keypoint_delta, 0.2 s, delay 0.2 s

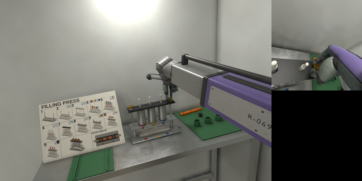R 142 311 786, -1 100 1, 35 0 94, 16, tips 18 31 121, 23 59 122, 4 66 123, -8 29 64, -17 31 57. Base. Camera 1366, -4 29 96, 99 14 0

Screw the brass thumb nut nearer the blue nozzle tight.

R503499500507501515498501483t503525490i498489497m501479491r500500499l501500501 B500500500
